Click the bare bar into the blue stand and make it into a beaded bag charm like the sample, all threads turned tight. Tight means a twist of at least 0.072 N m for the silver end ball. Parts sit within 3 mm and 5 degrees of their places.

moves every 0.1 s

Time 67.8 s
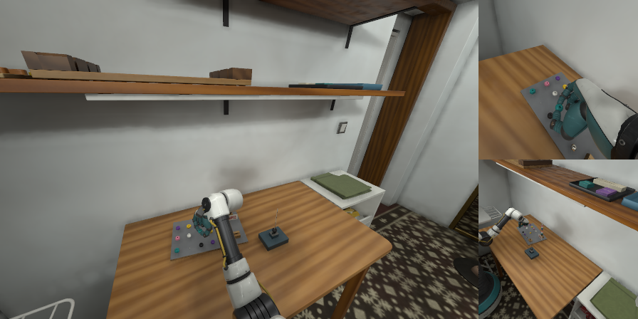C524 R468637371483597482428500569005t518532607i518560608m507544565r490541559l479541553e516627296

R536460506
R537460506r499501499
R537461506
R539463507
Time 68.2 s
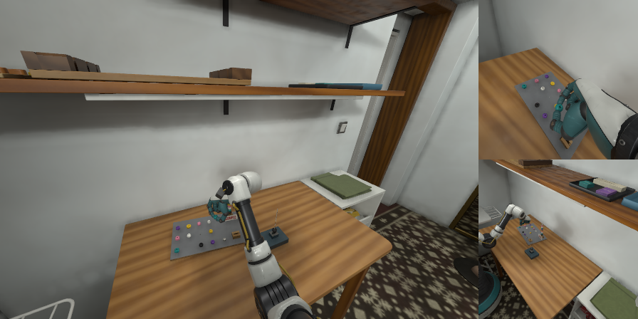C524 R483622374483597482428500569005t518532607i518560608m507544565r490542558l479541552e528623306

R543468507
R547477508500500501500
R550487509
R552494509
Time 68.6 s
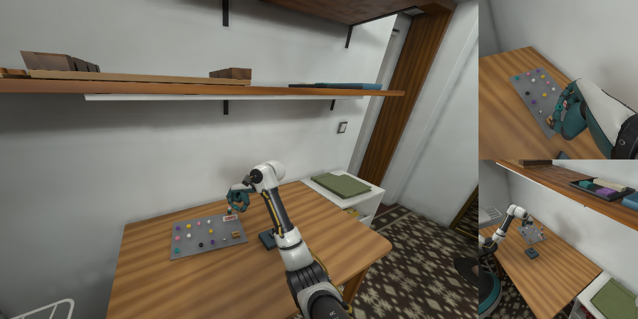C524 R503614379482597482428500569005t518532607i518560608m507544565r490542558l479541552e548617312

R552497509
R553499509
R553498509
R552498509
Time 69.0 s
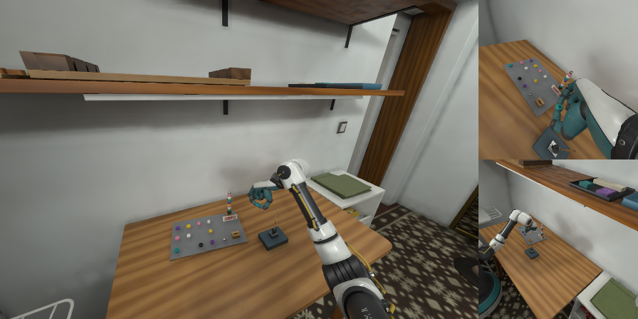C524 R525614383482597482428500569005t518532607i518560608m507544565r490542558l479541552e570609311

R552498509
R547499508
R537498506
R525498504
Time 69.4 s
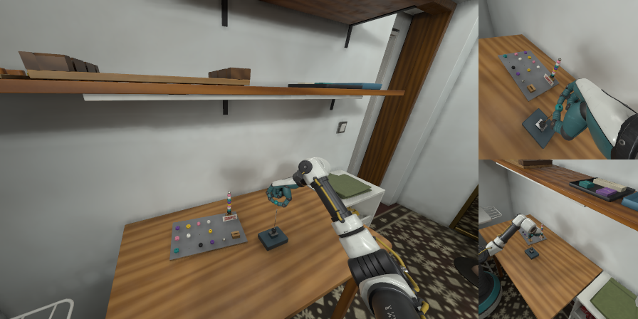C524 R542614387482597482428499569005t518532607i518560608m507544565r490542558l479541552e583601309

R515498502
R508498500
R503498499
hold
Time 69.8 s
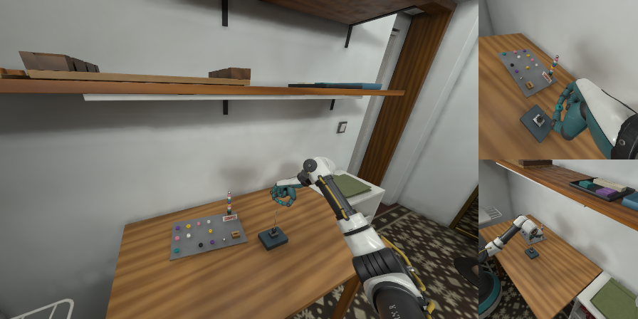C524 R546614387482597482428499569005t518532607i518560608m507544565r490542558l479541552e586599308

hold
hold
R494502492
R489505486
R491506487
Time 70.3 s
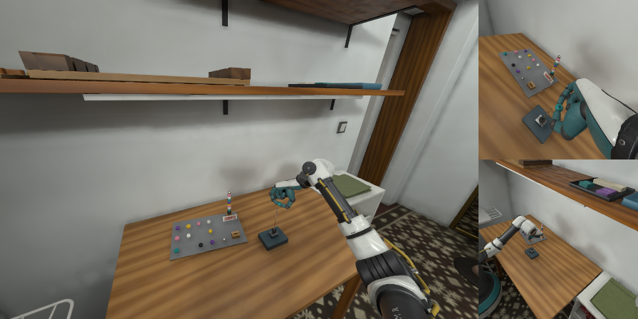C524 R544615385482597482428500569005t518532607i518560608m507544565r490542558l479541552e588600306

R496504493
hold
Rt499501499i500496499
Ri500497499m500500502r500500501l500500501
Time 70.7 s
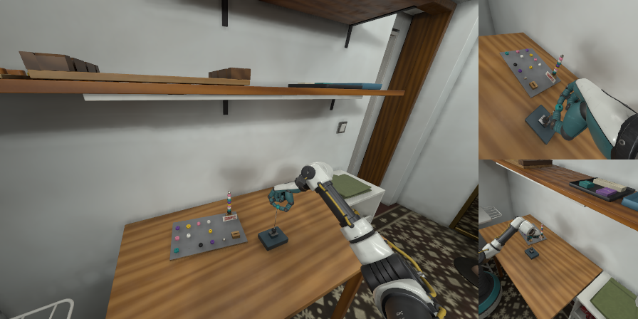C524 R543617384482597482428500569005t518532607i518560608m507544565r490542558l479541552e589600305

Rr500500502
Rt500501499i501496498m500500502l500499502
Rm500500502
hold
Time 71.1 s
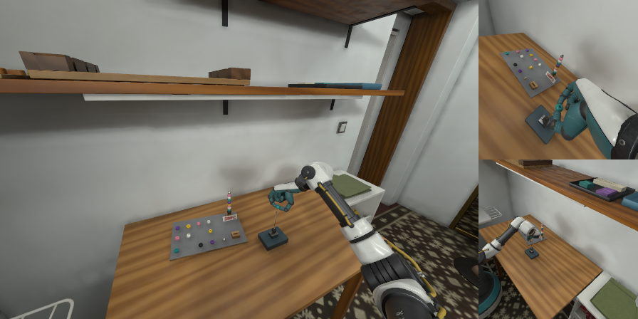C524 R543617384482597482428500569005t517532606i518560608m507544567r490542560l478540554e589600305

R499500499
R499501499
R499502499
R499503499
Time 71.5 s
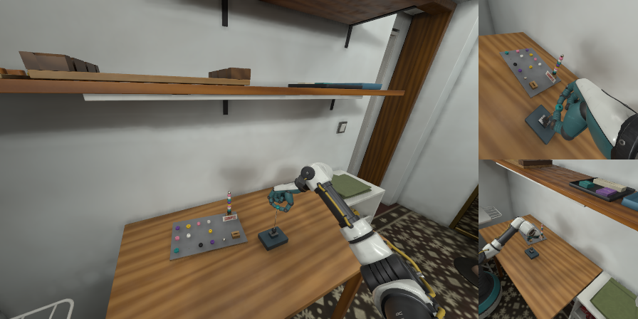C524 R543618384482597482428500569005t517532606i518560608m507544568r490542560l478540555e589600305

R499503498
R500502498
R500500498
R500499499
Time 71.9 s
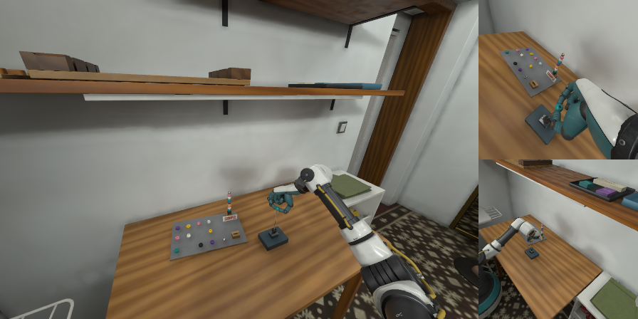C524 R543619384482597482428500569005t518532606i518560608m507544568r490542560l478540555e589601305

hold
hold
hold
R500505498
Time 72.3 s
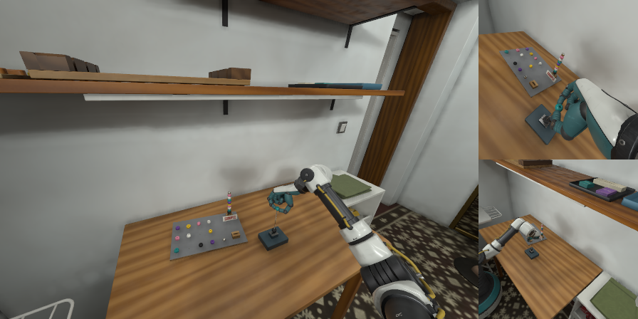C524 R543620384482597482428500569005t518532606i518560608m507544568r490542560l478540555e589601305

R500514498
R500528499
R500539499
R500544498
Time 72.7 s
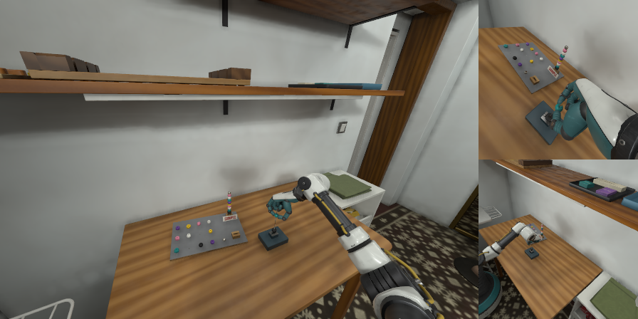C524 R543631384482597481428500569005t518532606i518560608m507544568r490542560l478540555e589605303

R501543498500500500500
R501532498
R500519499
R501507499
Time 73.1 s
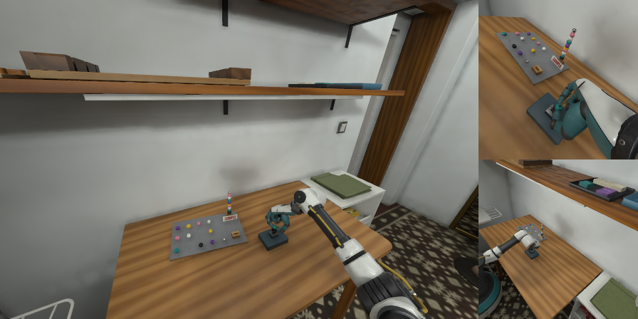C524 R543644384482596481428500569005t518532606i518560608m507544568r490542560l478540555e587611300

Ri501495498m500500499l501500499
Rt500502499m500500498r500500499
Rr500501498l500501498
Rm500500498
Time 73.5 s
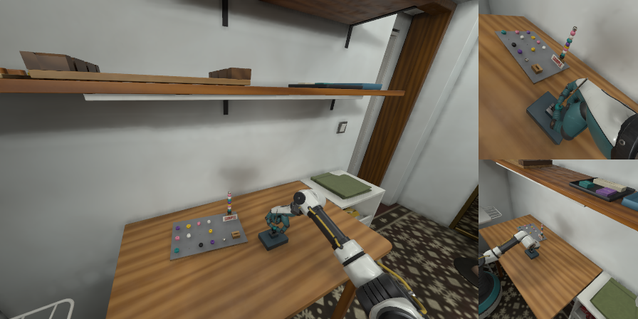C524 R543646384482597481428500569005t518532606i519561608m507544566r490542559l478541553e586611300

R500498498t499501500i500497499m500500499r500500499l500500499
Rt499500500i500499500m500500501r500499501l500499501
Rt500497500i500502500
Rt500495501i500504500
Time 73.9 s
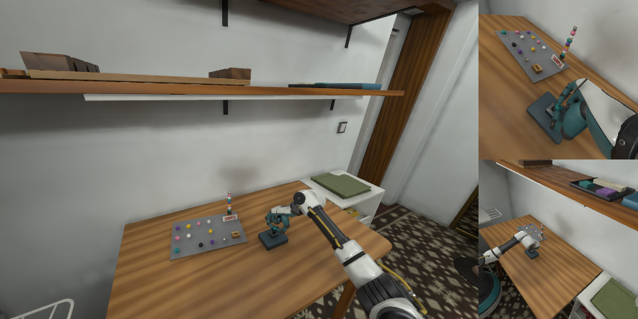C524 R543646384482597481428500569007t518531606i518562609m507544567r490541559l478540554e586611300

Rt500493501i499508499m500500502r500500502l501500502
Rt500496500i499507499m500500505r500498503l500500503
Ri499504499m500500506r500498503l500500503
Ri499500500r500499503l500500503
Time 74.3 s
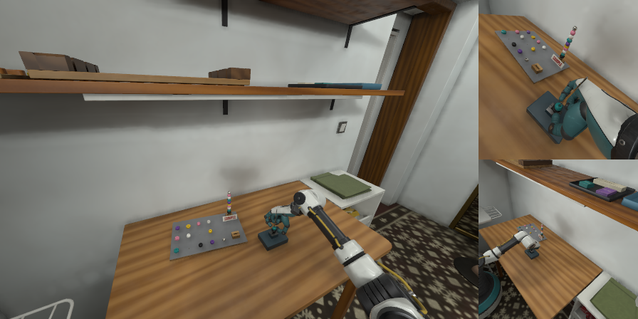C524 R543646384482597481428500569016t518526607i517569608m507544572r490539562l478540557e586611300

R501494499i500499500m500500503
R504488500t499500500i500499500r500500502
R507475501r500500502l501500501
R509459501
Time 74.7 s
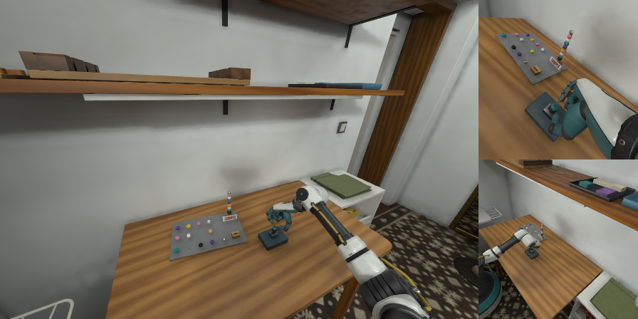C524 R545639384482597481428500569015t517526606i517568608m507544574r490540565l478540558e588608300

R509446501
R507443500r500501501l500499501
R498445500
R486450500
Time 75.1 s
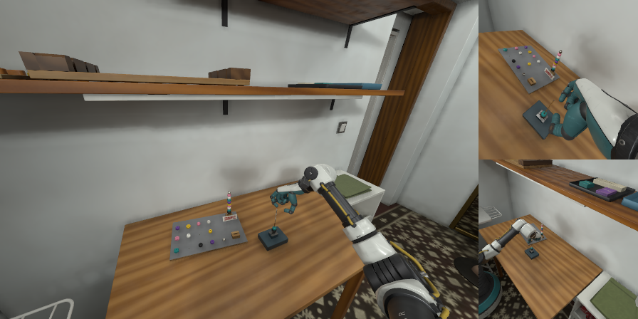C524 R546617385482597482428500569015t517526606i517568608m507544574r490540566l478539559e590599305

R470462500
R456480499
R446493499
R443497499
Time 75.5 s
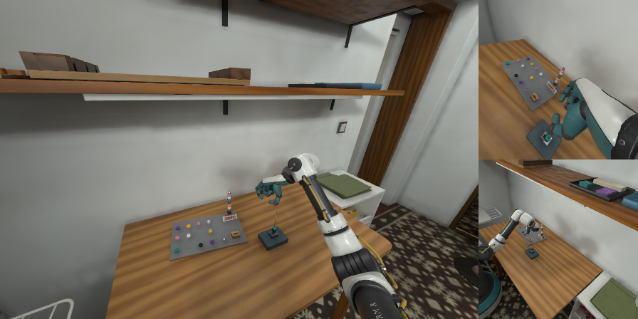C524 R528610385482597481428500569015t517526606i517568608m507544574r490540566l478539560e575604312

R444498499
R445498499
R444498499
R444498499
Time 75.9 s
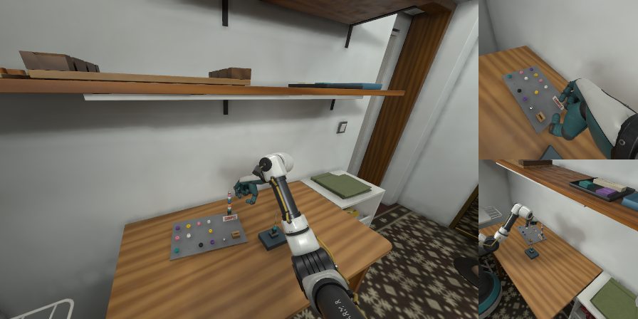C524 R505610385482596481428500569015t517526606i517568608m507544574r490540566l478539560e552610316

R444502499
R447509499
R450518499
R454527499
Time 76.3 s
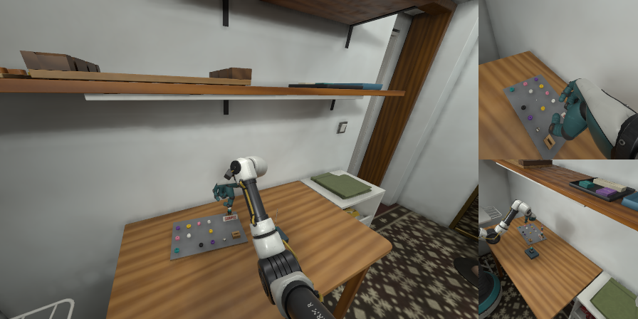C524 R484615385482596481428500569015t517526606i517568608m507544574r490540566l478539560e530612315

R458533499
R460537498
R461538498
R461538499
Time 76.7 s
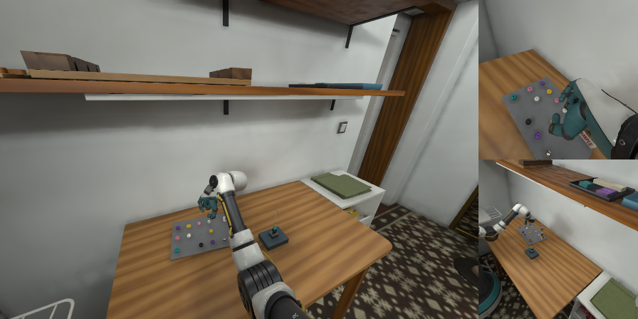C524 R468631385482596481428500569015t517526606i517568608m507544574r490540566l478539560e518615309

R461538499
R461538499
R468535499501500500500
R481528499
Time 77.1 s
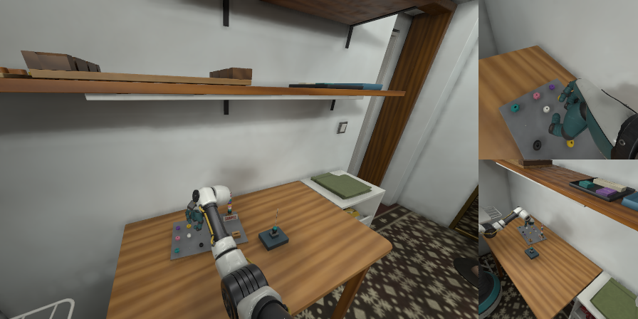C524 R454647385482596481427500569015t517526606i517568608m507544574r490540566l478539560e509614306

R492519499
R498510499
R500503499
hold
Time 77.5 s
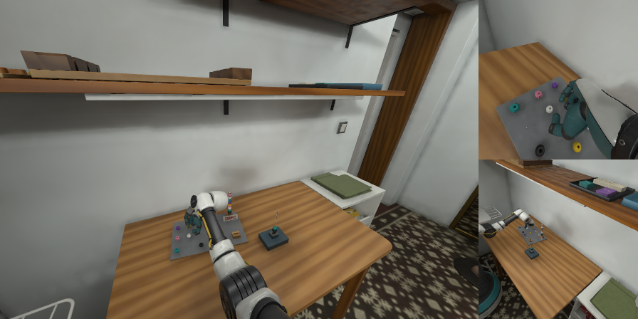C524 R452651385482597481427500569015t517526606i517568608m507544574r490540566l478539560e508614305

hold
hold
R495510494
R491521490
R492522491
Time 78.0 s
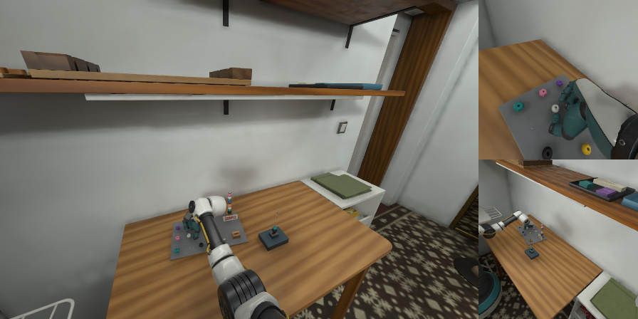C524 R450657383482597481427500569015t517526606i517568608m507544574r490540566l478539560e507616303

R497513496
hold
R500501499
R500499499
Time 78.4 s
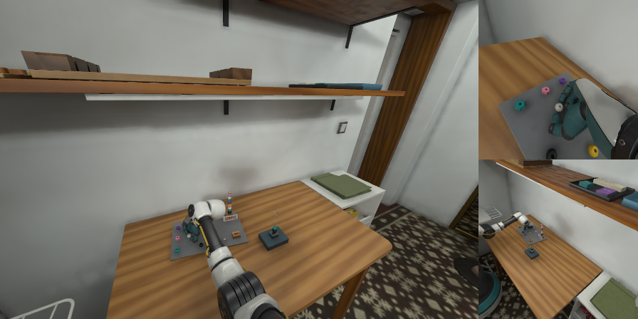C524 R450660383482597481428500569015t517526606i517568608m507544574r490540566l478539560e507616303

hold
hold
Rt500505500i500495500
hold
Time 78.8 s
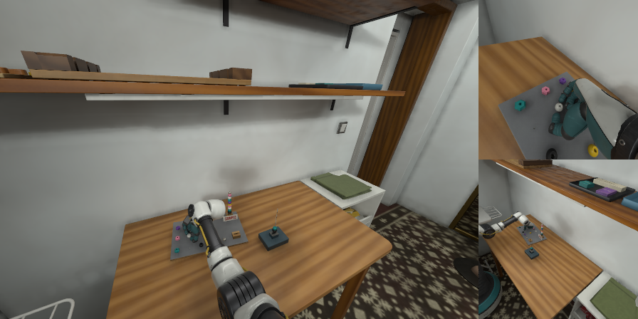C524 R450660383482597481428500569012t517527606i517566608m507544574r490540566l478539560e507616303

Ri500495500
Ri500495500
Ri501495500
Rt500502500i501495500
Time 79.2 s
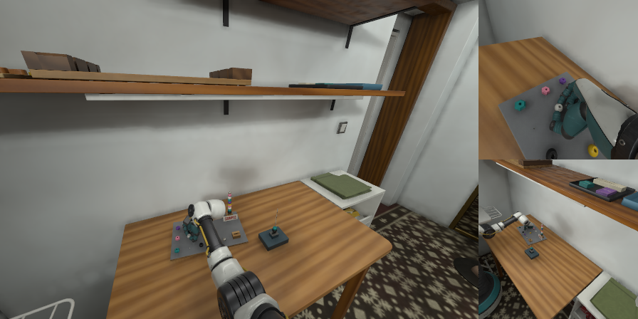C524 R450660383482597481428500569007t517530606i518561608m507544574r490540566l478539560e507616303

Rt500499500i500499499
Rt500501499i500498498m500500499r500500498l501500499
R500498498t500502499i500497498m500500497r500500497l501500497
R500494498t501504499i501496499
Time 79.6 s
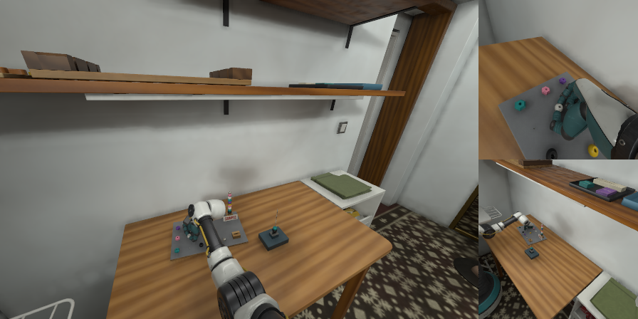C524 R450660383482597481428500569006t517531606i518560607m507544572r490540564l479539558e507616302

R500487499m500500497r500500497l501500497
R502477499t500501499m500500497r500500497l501500497
R508468499i500497499m500500497l500501498
R521461500m500500497r500501498
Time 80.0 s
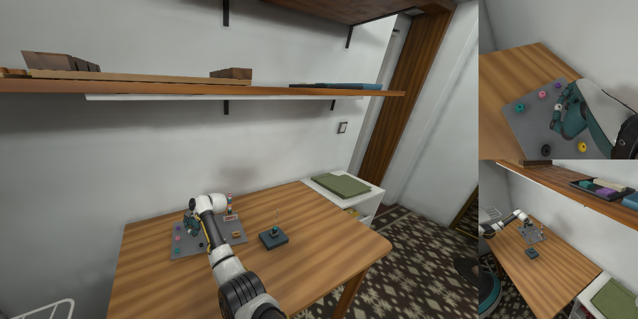C524 R453650383482597482428500569005t518532606i518560608m507544569r490540561l479539555e508616303

R531458500m500500499
R536458500
R538458500
R539458500i501496498
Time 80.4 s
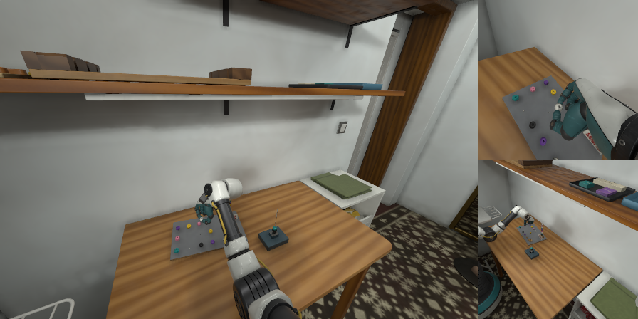C524 R467634384482597482428499569005t518532606i518560608m507544568r490541560l479540555e516618306

R539459500t500502499m500500499r500501499l500501499
R539459501m500500498
R541461501r500501498l500501498
R545467501m500501498
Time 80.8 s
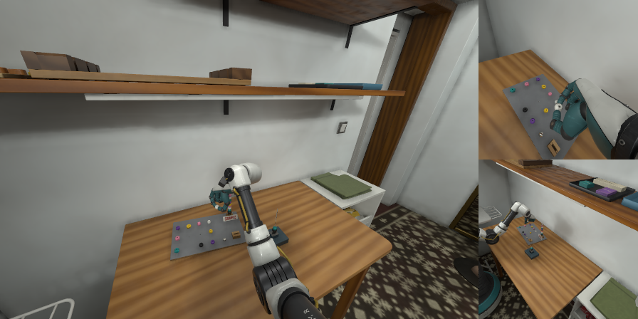C524 R484618384482597482428499569005t518532606i518560608m507544566r490542559l478541553e527615312

R550477500
R553487500
R554494500t499501499
R555497501t499500500i500497499m500499501r500500501l500500501
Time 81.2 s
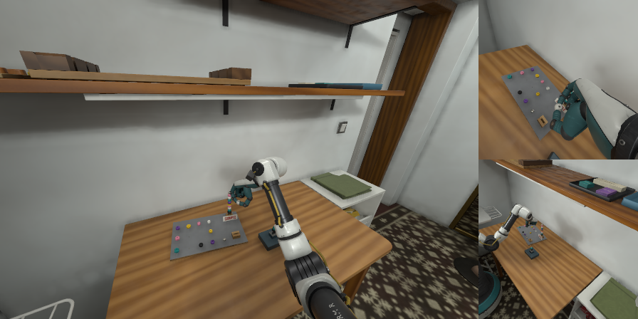C524 R503614385482597482428500569005t518532606i518560608m507545565r490542558l478541552e548612315

R554498501m500499502
R554498501r500499502l501499502
R554498500t500501499m500500502
R555498500
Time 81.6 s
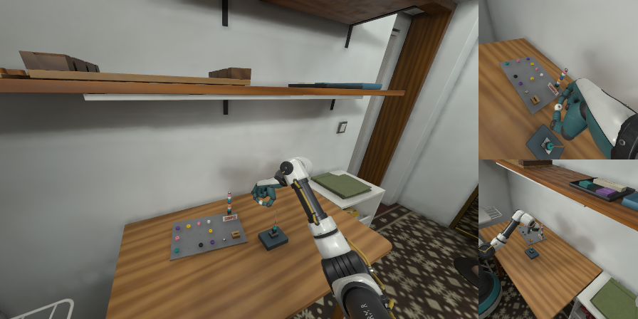C524 R529614386482597481427500569006t517531606i518560608m507544567r490541560l479540554e570607313

R551498500
R541498500
R529498500
R517498500
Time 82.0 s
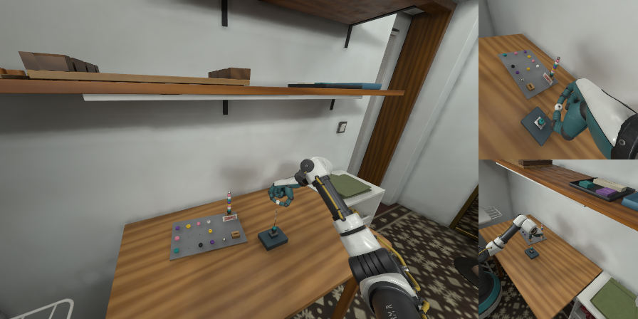C524 R544614387482597481428500569006t517531606i518560608m507544568r490541560l479540554e584600309

R509498499
R504499498
hold
hold
hold
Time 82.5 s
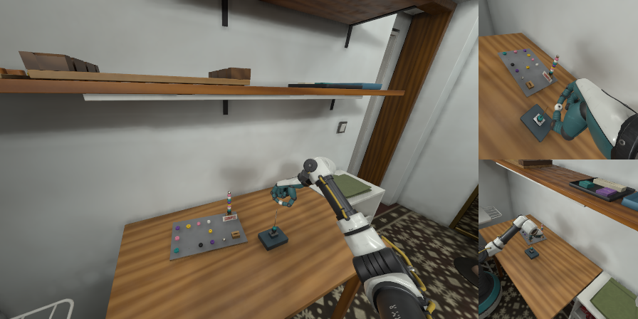C524 R546614387482597481427500569006t517531606i518560608m507544568r490541560l479540554e586599308

R494501493
R489505487
R491506488
R496503494
